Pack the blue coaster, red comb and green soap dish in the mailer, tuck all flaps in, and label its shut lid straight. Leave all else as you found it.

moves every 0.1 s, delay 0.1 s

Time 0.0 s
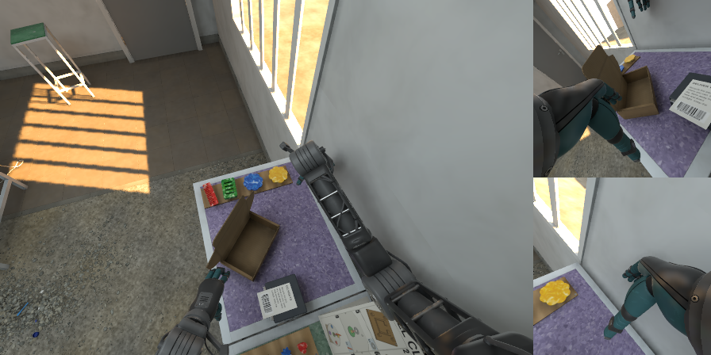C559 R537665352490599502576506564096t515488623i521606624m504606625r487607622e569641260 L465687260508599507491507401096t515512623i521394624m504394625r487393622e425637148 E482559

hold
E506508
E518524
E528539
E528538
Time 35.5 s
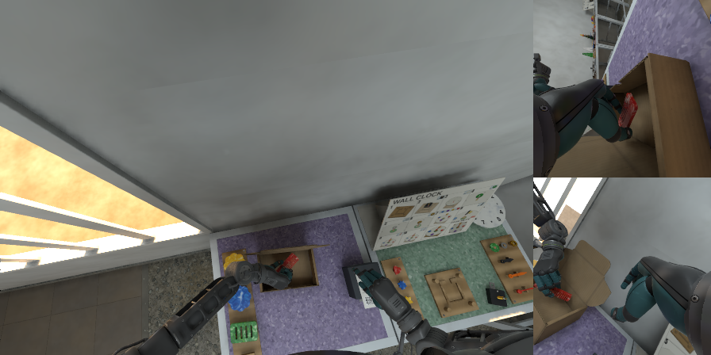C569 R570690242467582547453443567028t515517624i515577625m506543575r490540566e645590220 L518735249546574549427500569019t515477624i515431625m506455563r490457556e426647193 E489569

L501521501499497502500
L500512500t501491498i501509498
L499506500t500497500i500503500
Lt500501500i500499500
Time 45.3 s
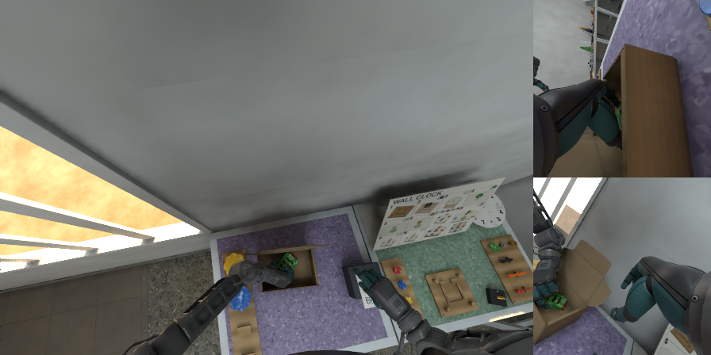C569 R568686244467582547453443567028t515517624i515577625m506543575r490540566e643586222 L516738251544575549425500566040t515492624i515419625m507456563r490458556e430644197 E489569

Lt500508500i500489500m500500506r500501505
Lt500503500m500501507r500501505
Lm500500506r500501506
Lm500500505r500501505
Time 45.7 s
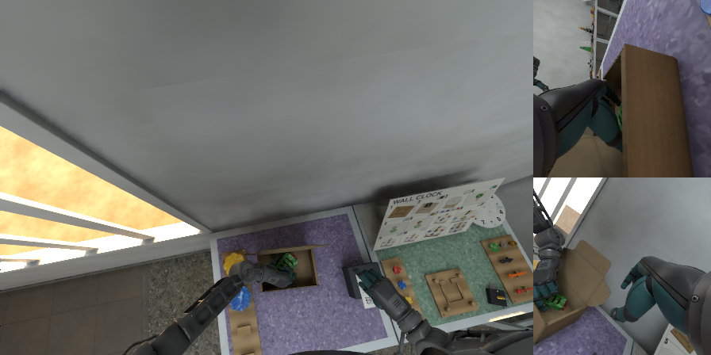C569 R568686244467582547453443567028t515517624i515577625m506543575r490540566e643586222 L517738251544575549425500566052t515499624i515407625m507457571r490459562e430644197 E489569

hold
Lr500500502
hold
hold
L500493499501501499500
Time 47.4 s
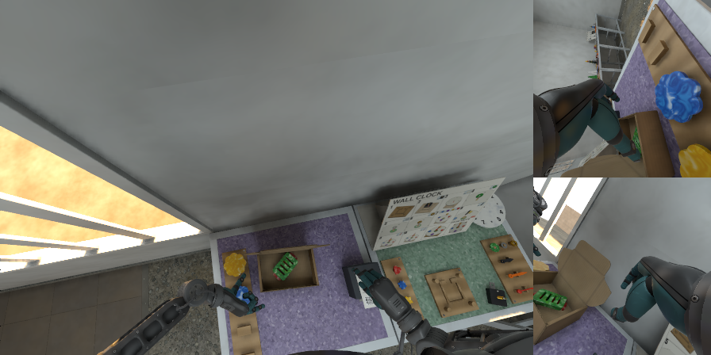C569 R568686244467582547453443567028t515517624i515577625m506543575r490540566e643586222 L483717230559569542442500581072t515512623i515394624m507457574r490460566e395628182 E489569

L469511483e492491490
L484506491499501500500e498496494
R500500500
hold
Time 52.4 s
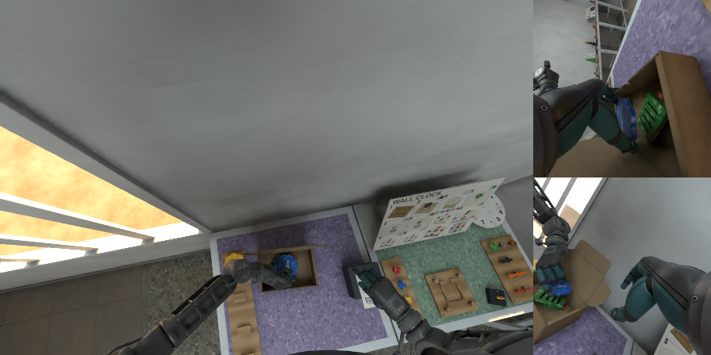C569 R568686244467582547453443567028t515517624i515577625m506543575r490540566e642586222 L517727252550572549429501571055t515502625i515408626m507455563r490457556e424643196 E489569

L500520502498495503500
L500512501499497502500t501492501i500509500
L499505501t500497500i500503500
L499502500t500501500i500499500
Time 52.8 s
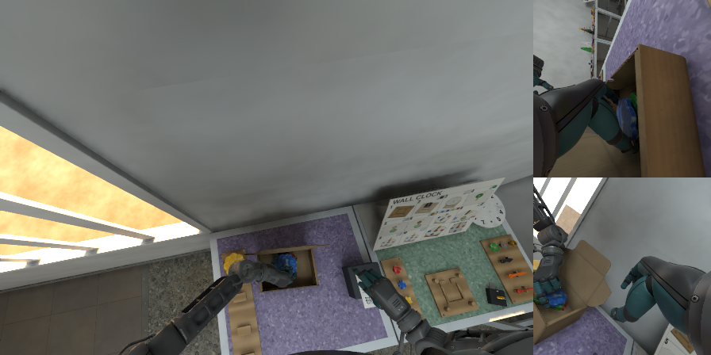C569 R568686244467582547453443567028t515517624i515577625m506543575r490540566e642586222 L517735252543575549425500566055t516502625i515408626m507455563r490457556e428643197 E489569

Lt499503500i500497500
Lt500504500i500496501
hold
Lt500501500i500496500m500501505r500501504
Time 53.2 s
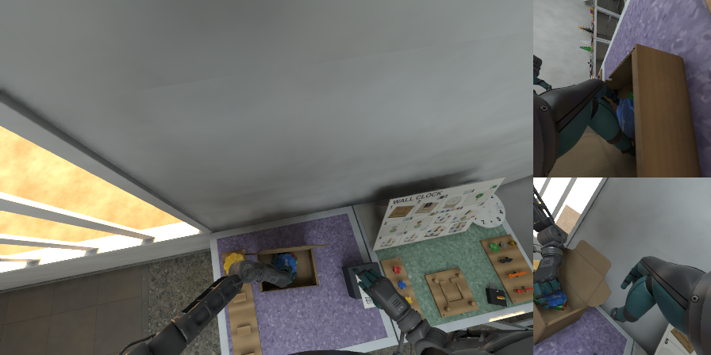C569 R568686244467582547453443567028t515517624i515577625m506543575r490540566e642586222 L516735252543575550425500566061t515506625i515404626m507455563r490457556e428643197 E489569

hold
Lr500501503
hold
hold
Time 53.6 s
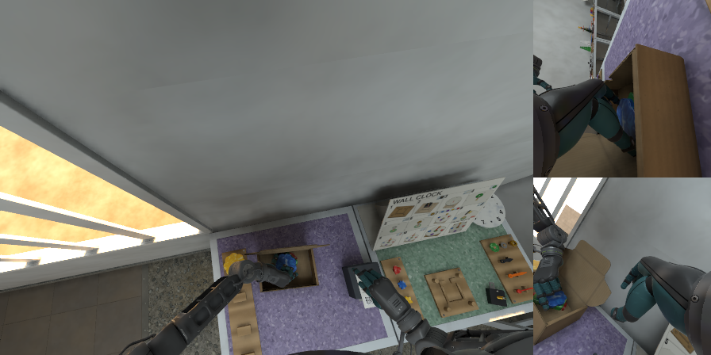C569 R568686244467582547453443567028t515517624i515577625m506543575r490540566e642586222 L516735252543575550425500566062t515506625i515402626m507456568r490459560e428643197 E489569

R484498501506500501500 L500496499500501499500
R466497502511500501500 L501491498501502498500
R450496502516499502500 L499484495502505498500
R443494503519499502500e478543474 L500479493503507497500i500497499m500500502r500501502
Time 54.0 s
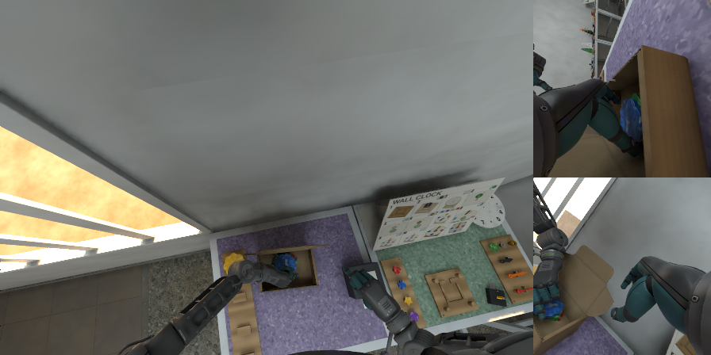C569 R558685245466576555453436561028t515517624i515577625m506543575r490540566e641591218 L517733252545574549426500567062t515507625i515402626m507456568r490459560e427643196 E489569

R440492506518501503500 L500476491504509496500m500500504r500501504
R440490511512504503500 L497477485503511496500t500496500i500502500m500500506r500501506
R448488522499509503500 L493485475502513498500t500489500i500508500
R458485531486514503500 L489494466500516499500i500506499
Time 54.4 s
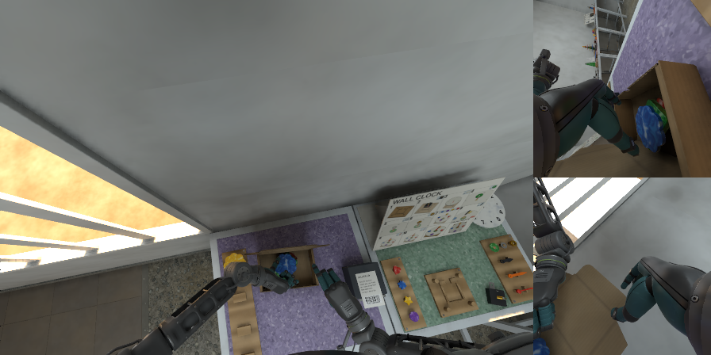C569 R531680251468563571460423550028t515517624i515577625m506543575r490540566e628612205 L516723245557569544439500579055t515501625i515407627m507457574r490460566e418641194 E489569

R474485529481514502500 L489499464499516500500t500491499i500504498
R486489521482511501500 L490499469500514500500t500490500i500506499
R495494511489506501500 L494500480500509500500t500489500i500511500
Lt500489500i500512500
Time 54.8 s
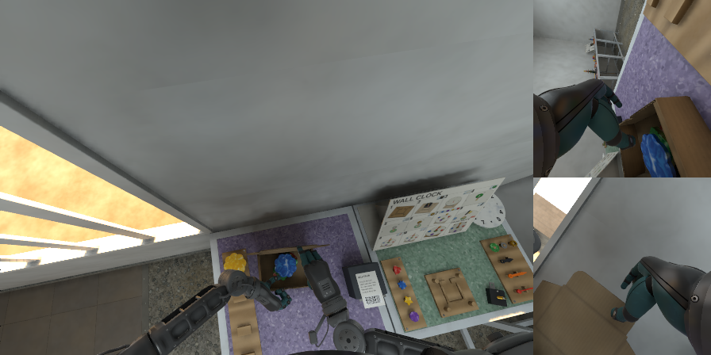C569 R524676260477577559472437572028t515517624i515577625m506543575r490540566e623615199 L512722231564569532455500589037t515488625i515416626m507456574r490460566e413639193 E489569

Lt500496500i500507500
Lt500497499i500504499m500500499r500500499
Lt500499500i500504500m499500500r500499500
Lt500497500
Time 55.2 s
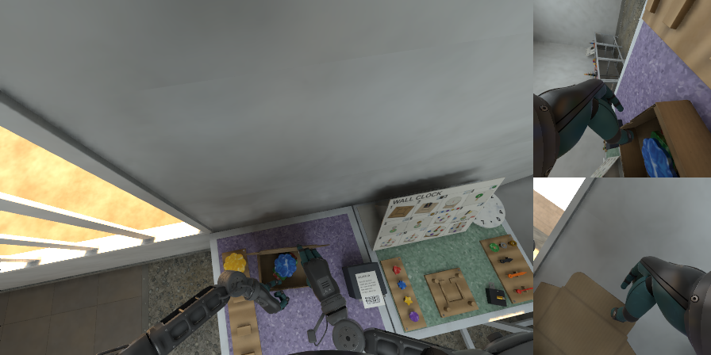C569 R524676260477577559472437572028t515517624i515577625m506543575r490540566e623615199 L512722231564570532456500590027t515483624i515424625m506456574r490460566e413639193 E489569

Lt500499500i500502500
Rt500501500 Lt500493499i500507499m500500498r500500498
R500502502t500504500i500497500m500500499 L500502500t500499500i500502500m501500500r500501500
R499504504t501508499i501493499m500500497r500500498 L500505500t501492499i501508499m501500499r500500499
R498509509t500503500i500497500m500501500r500501500 L501511501t500501500i500499500m500500502r500500501
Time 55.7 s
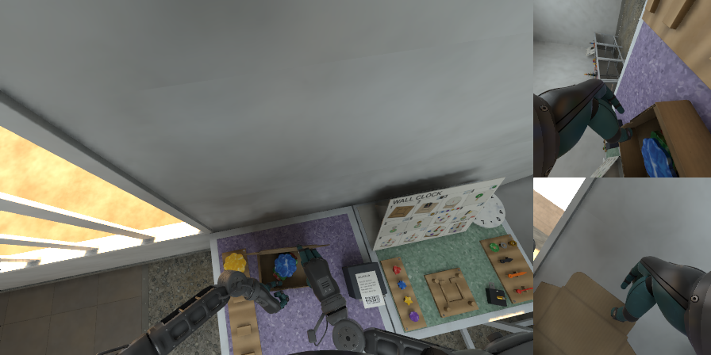C569 R524676260477577559472437572026t515519624i515576625m506543574r490540566e623615199 L512723231564570532456500590020t515478624i515430625m506457573r490460565e413639193 E489569

R498513513t500497500i500502500m500500501r500500501 L501518501500499500500t500492499i500507499m499500500r500500499
R498514514i499504501r500500501 L501519501t499502501i499499501m500500501r500500501
R498512511e496508507 L500516500t500495499i500506499m500500499r500500499
R499508507 L500510500t500503501i500496501m500500501r500500501
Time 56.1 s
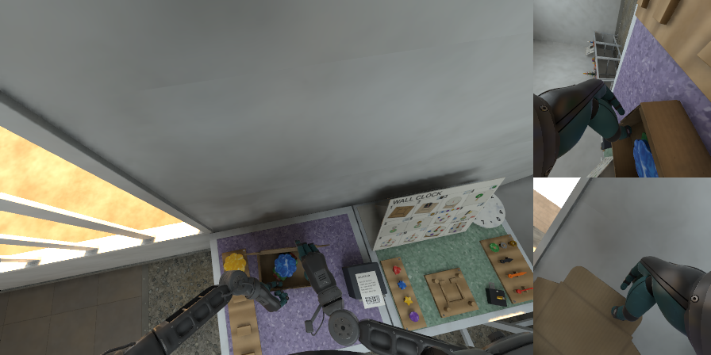C569 R525685263477577559472437572025t515519624i515575625m506543574r490540566e623622199 L514733229564569533455500589013t515474624i516434625m506457573r490460565e419645192 E489569

hold
R500501500 Li499495501
Rt500501501i500498500 Lt500498500i499501500
Rt500505501i500494500 Lt500494500i500506500
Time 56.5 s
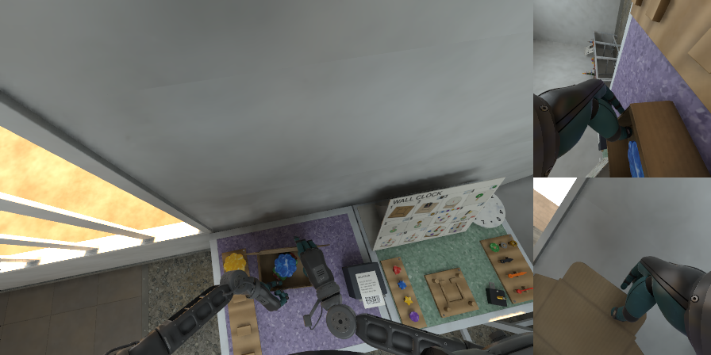C569 R523683267477577559472437572026t515518624i515576626m506543574r490540566e620619202 L512731231564569533455500589017t515476625i516430626m506457574r490460566e419641194 E489569

Rt500505500i500494500 Lt500494500i500507500
Rt500506500i500494500 Lt500495500i500507500
Rt500505500i500494500 Lt500495500i501507500
Ri500494500 Lt500495500i501507500
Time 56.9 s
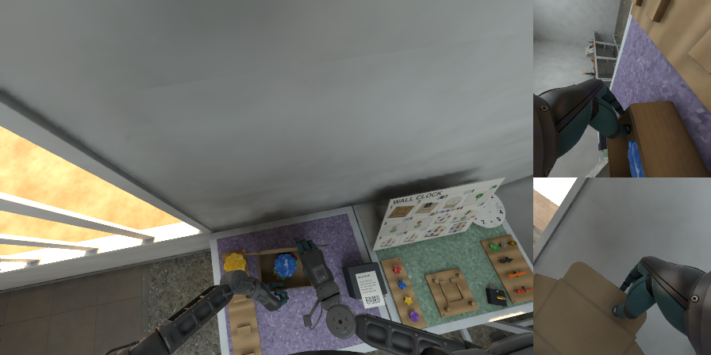C569 R523683267477577559472437572018t515523625i515570626m506543574r490540566e620619202 L512731231564569532455500589008t515470625i515437626m506457574r490460566e418641194 E489569

Rt500505500i501493500 Lt500495500i501507500
Rt500505500i501493500 Lt500495500i501507500
Rt500505500i501493500 Lt500495500i501506499
Rt499505500i500493500 Lt499495500i500504499
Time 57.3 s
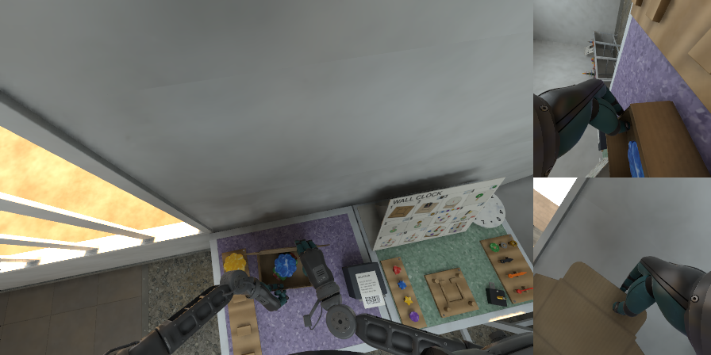C569 R523683267477577559472437572007t515530625i516560626m506543574r490540566e620619202 L512731231564570532455500589000t515463625i517446626m506457574r490460566e418641194 E489569

Rt499505500i500493500 Lt500495498i500507498
Rt500506499i501493499 Lt501487495i502515495m500500498r500500498
Rt501506498i502492497 Lt503480491i505523490m500500497r500500497
Rt501515495i503484493m500500497r500500497 Lt503477490i504523489m500500497r500500497
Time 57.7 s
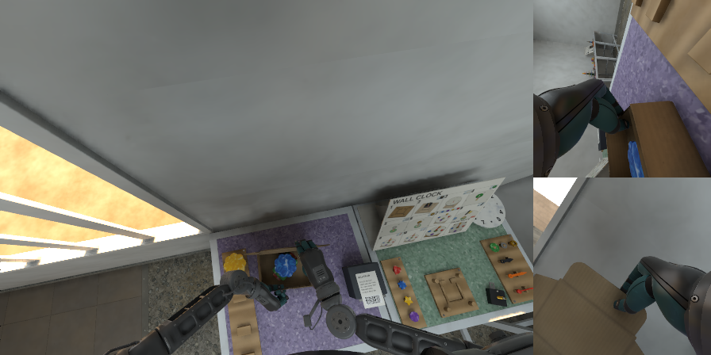C569 R523683267477577559472437572001t515533625i516556627m506543574r490540566e620619202 L512731231564570532455500589000t515462624i517449626m506457573r490460565e419641194 E489569

Rt502523491i504478490 Lm500500497r500500497
Rt502524490m500500497r500500497 Li504521490m500500497r500500497
R500499500500500500500m500500497r500500497 Lm500500497r500500497
Rm500500497r500500497
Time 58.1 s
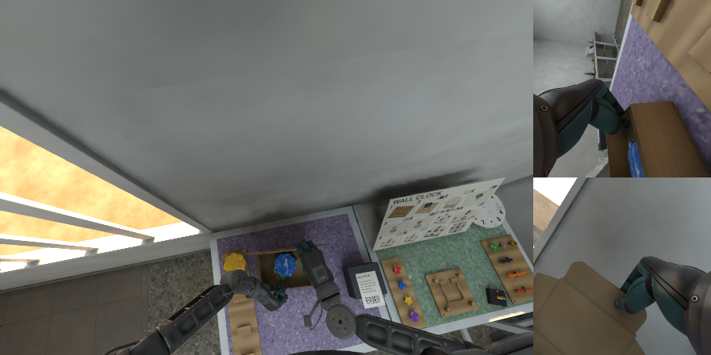C569 R523683266477578559472437573000t516535624i517551625m506543571r490540563e620619202 L512731232564569532455500589000t515462624i517449625m506457569r490460561e419641195 E489569

R500500501m500500497r500500497 Lm500500497r500499497
R500500501m500500497r500501497
R500500498 Lt504477490m500500497r500499498
R501500493502500501500m500500497r500501498
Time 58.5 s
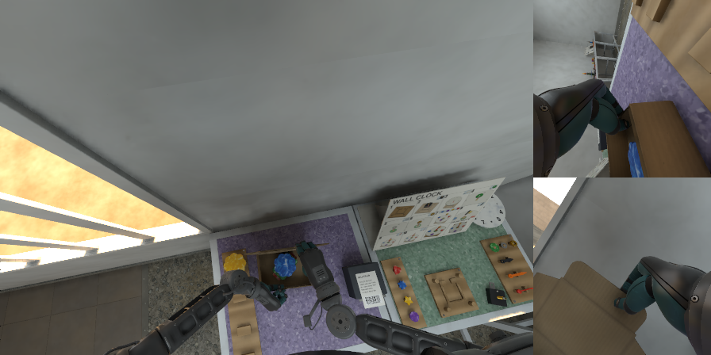C569 R523683266477578558472437573000t516536624i517551625m507543567r490541559e620619202 L512731232564569532455500589000t515462624i517449625m506457566r490459558e419641195 E489569

R502502487504500501500 Lm500499498r500499499
R503504480507500502500m500501498r500501498
R504507477510500504500
R504512476514500505500
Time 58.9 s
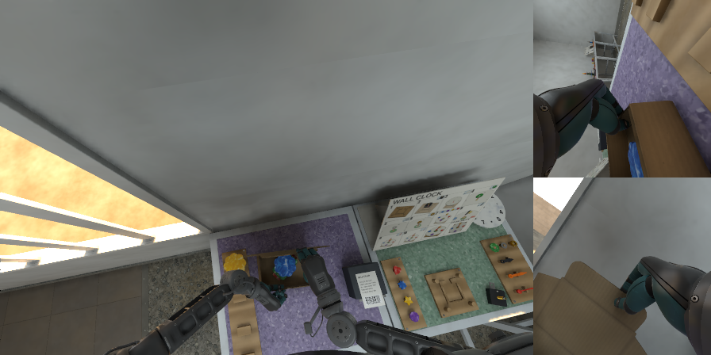C569 R525688259476574562473433569000t516536624i517551625m507544564r490542557e622623199 L515735229564569532455500589000t515462624i517449625m506456564r490458557e421645192 E489569

R504518480517500506500
R503524485518500507500
R502528493518500507500t500516494m500501499r500501500 L500500500
R501531502518500506500t499511496i504477489
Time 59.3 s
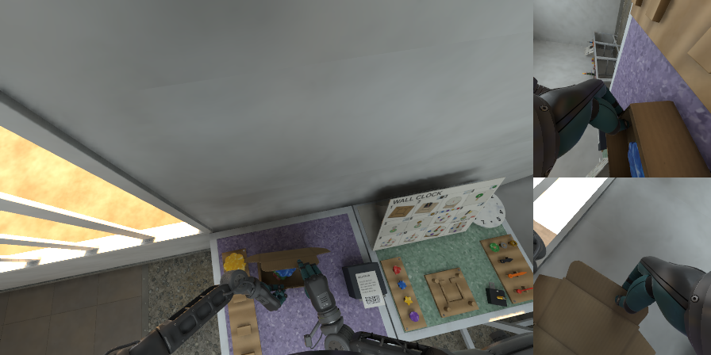C569 R524688253470556577480417552000t517543621i516554626m507544564r490542556e614624199 L512731231564570532455500589000t515462624i517449625m506456564r490458556e419641195 E489569

R500531509517500506500t500510496i505474488
R499528513514500505500
R499517510507500502500t501515493i504474489
R500507504499500499500
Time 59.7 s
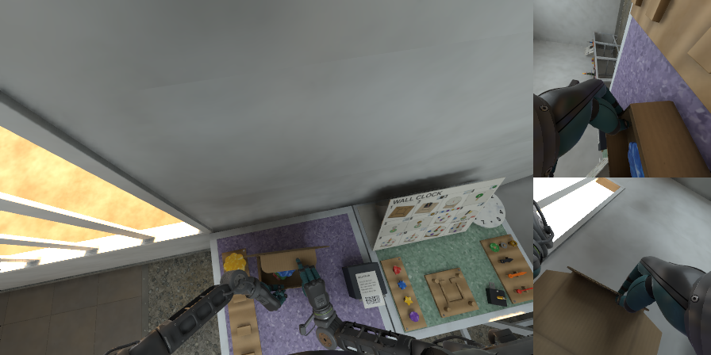C569 R524697255465530589490405529000t516542622i516559627m507546563r490543556e598635203 L512731231564570532455500589000t515462624i517449625m506456564r490458556e419641195 E489569

R501496498490500495500t502514494i505471488
R501484495482500492500e539477492
R501479496480500492500
R500480500483500494500t501516493i504476489
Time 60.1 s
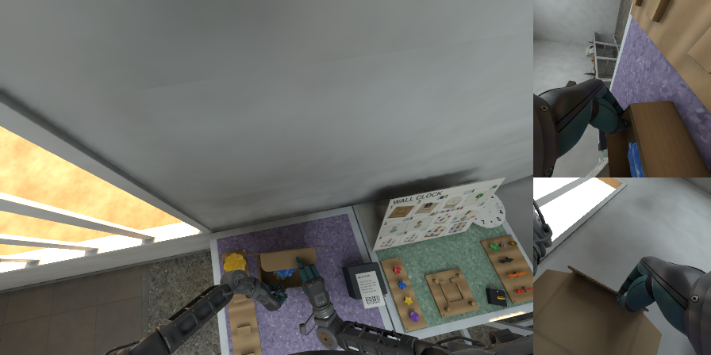C569 R526698252467543584484410540000t517541622i516556626m507545563r490543556e610633199 L515736229564569532455500589000t515462624i517449625m506456564r490458556e421645192 E489569

R499486503489499496500
R499493501
hold
hold
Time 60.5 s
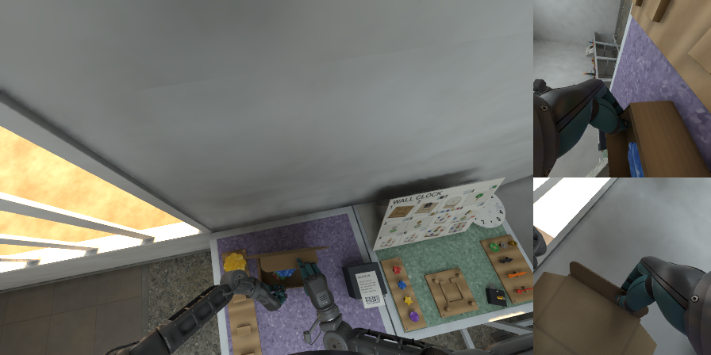C569 R524689255469555577480417552000t517542622i517555626m507545563r490543556e613625200 L512731231564570532455500589000t515461624i517449625m506456564r490458556e419641194 E489569

hold
Rt500511496i503484494 Lt503484494i502515494
Rt500503499i501495499 Lt501495499i501504499
Rt500499500i499501500 Lt500501500i500499500
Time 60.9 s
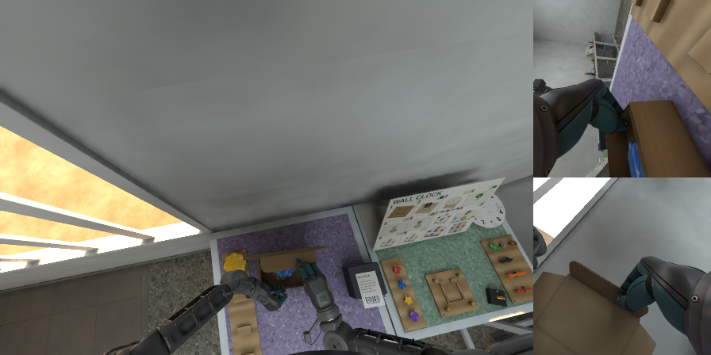C569 R524689255469555577480417551000t518542622i518556627m507545563r490543556e613625200 L512731231564570532455500589000t515462624i516448626m506456564r490458556e419641194 E489569

Rt499496500i498502499 Lt500503500i500497500
Rt500494500i499505499m500500501 Lt500505500i499494500m500500501
Rt499484501i499515498m500501503r500498504 Lt500516499i498479499m500501505r500501504
Rt498487502i498516498m500498506r500497506 Li498476498m500501507r500501505
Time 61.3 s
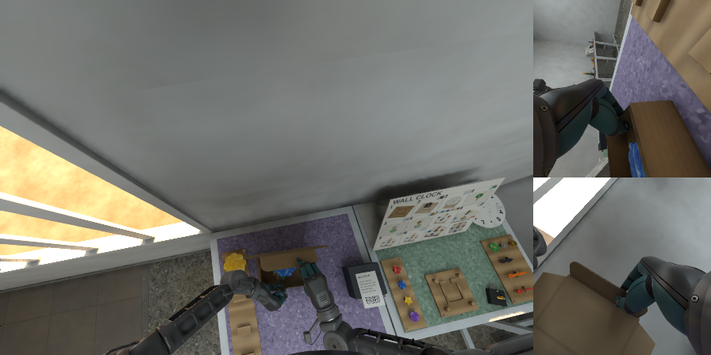C569 R524689255469555577480417551001t517537622i516560626m507546563r490543556e613625200 L512731231564569532455500589001t514467624i516446626m506456564r490458557e419641194 E489569

Rt498491502i499508500m500496506r500497507 Lt500507500i499486498m500500506r500501505
Ri500500501m500498507r500499506 Li500498500m500500505r500501505
Rt499498500 Lt501498501m500500502r500501504
Rt500499500m500501503 Lm500500502r500501503
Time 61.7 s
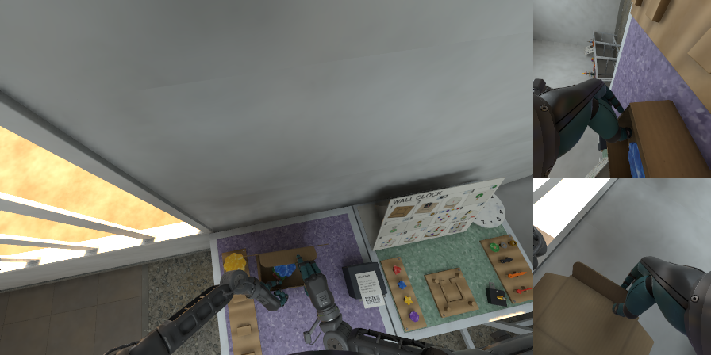C569 R524689255469555577480417551017t515525624i515571625m507543572r490540565e613625200 L512731232564570533455500589019t515477624i515429625m506457572r490460564e419641194 E489569

Ri500499500r500500501 Lm500500502
Lr500500501
Rm500500501
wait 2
R501498498t500492500i500507500 L500499500
R503494492 L500498500
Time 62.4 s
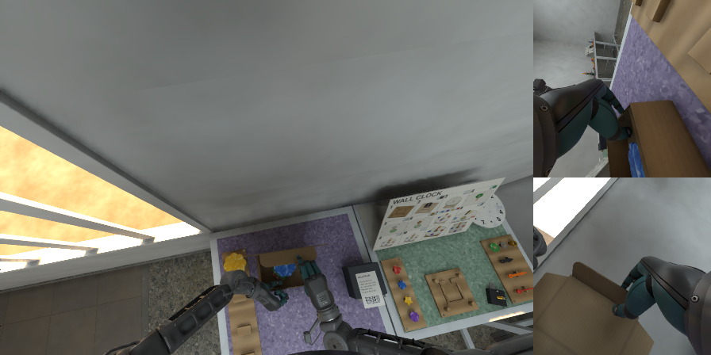C569 R524689255469555577480417551018t515524624i515570625m507543574r490540566e613625200 L512731231564570532455500589018t515476625i515430625m506457574r490460566e419641194 E489569

R508491485 L500493500t500507500i500494500
R517491477499498502500 L500480500i500493500
R528494471497495506500 L496469499500498498500
R542502468494492511500 L481468498500493491500
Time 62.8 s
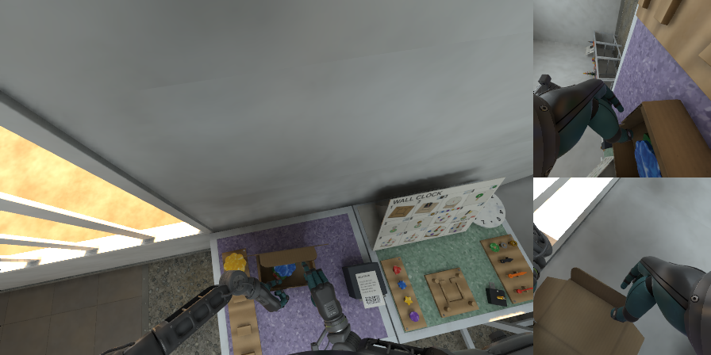C569 R529686247466556576480417552028t515517624i515577625m507543574r490540566e617621199 L512725232564569533455500589026t515482625i515424626m506457574r490460566e416640194 E489569

R552511468492489514500 L465473494500486484500e469482460
R556517469490487517500 L455479484499477479500e476477442
R557518472488487519500 L455483476499471476500e489474432
R557519478484486521500 L453485476500469476500e501475435
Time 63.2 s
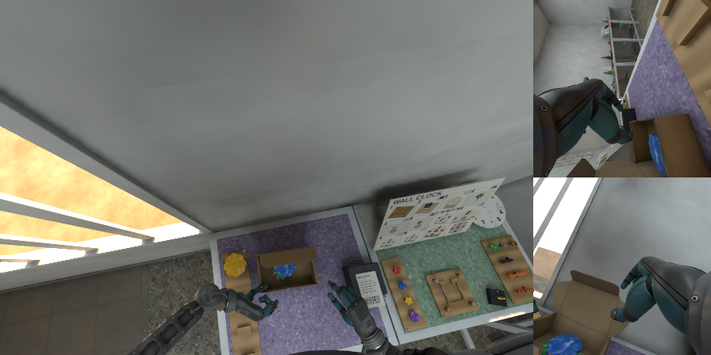C569 R555696230439554558490422562029t515516624i515577625m507543574r490540566e631615204 L497717224568551552432517572028t515483625i515423626m506457574r490460566e406634169 E489569

R553520489480486523500 L452485487503473480500e506480451
R542519507476488523500 L456485516509490489500
R527517523472491522500 L463487544514509498500
R508513544469496520500 L473489565517524505500
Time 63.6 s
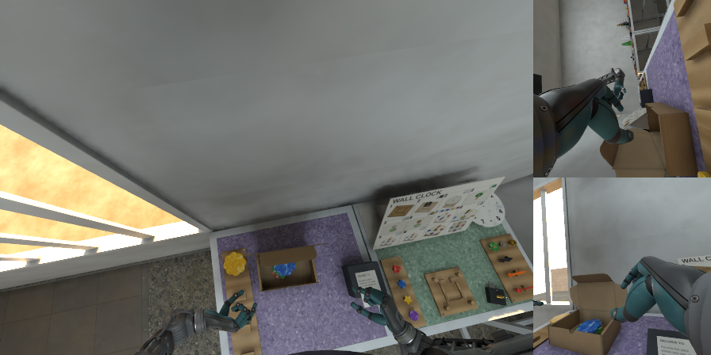C569 R570699231414544528499445584029t515516624i515577625m507543574r490540566e631610214 L477706232568533566426523564028t515483625i515423626m506457574r490460566e401626166 E489569

R493508556469501517500 L482492566516530508500
R483504561471506513500 L488494554513527509500
R479502559474509510500e504493522 L492496539509520507500
R481500548479510508500e503494517 L496498518504510504500
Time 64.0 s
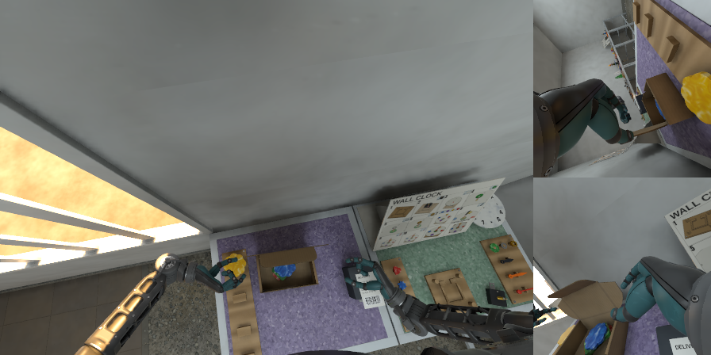C569 R567705250407534516510481598029t515516624i515577625m507543574r490540566e634612220 L475707250584530545452503587028t515483625i515423626m506457574r490460566e399634184 E489569

R485499536485509505500e501497511 L499500506
R492500519493505502500
L500500500500500500500
R500500501500500500500
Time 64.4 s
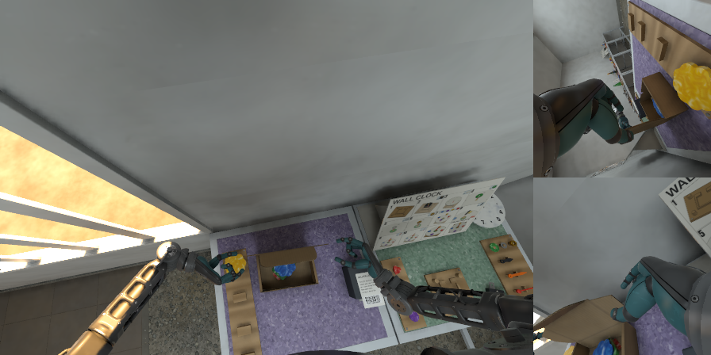C569 R560701265407531519520500598029t515516624i515577625m507543574r490540566e633607227 L472703255586531541457500590028t515483625i515423626m506457574r490460566e397631193 E489569

hold
hold
R494500504500498500500 L503500501t500495500i500505500
R487501508500497500500t500506500i500495500 L506501502
R482503508 L510503505t500497500i500501500
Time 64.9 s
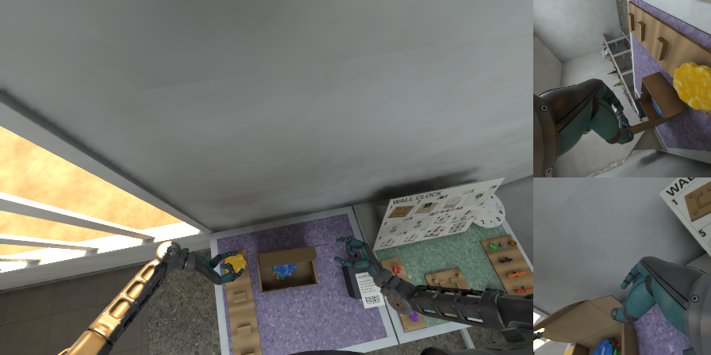C569 R558701266406531518519500598028t515517624i515577625m507543574r490540566e632608228 L473703255586531541457500590024t515481625i515426626m506457574r490460566e398631193 E489569

R480506505t500502500i500499500 L514505507500499500500t500492499i500506499m500500499r500500499
R479507503t501508499i501492499m500500499r500500499 L517506508t500499500i500501500m500499500r499500500
R480506504t500499500i500499500m499500500r499500500 L518506508500499500500t500495499i500506499m500500499r500500499
R485505503t500506499i500493499m500500499r500500499 L515504508t500503500i500499500m500500501r500500501
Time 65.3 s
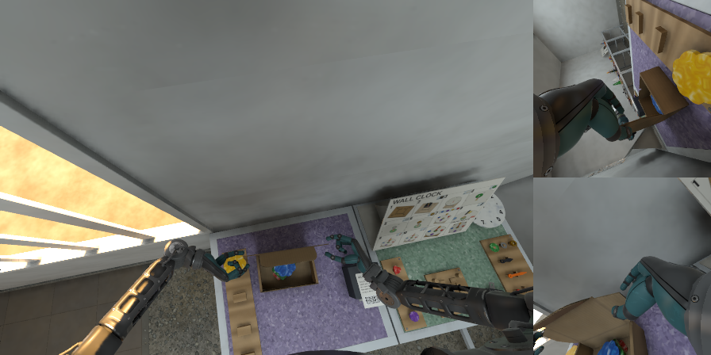C569 R551703268406531517518500598020t515522624i516572625m507543574r490540566e630611227 L478705258585531542456500590017t515475624i515429625m506457574r490460566e401633195 E489569

R490503502t499498500i499502500m500500501r500500501 L510503505500499500500
L505501502t500503500
R499501500
L500500500
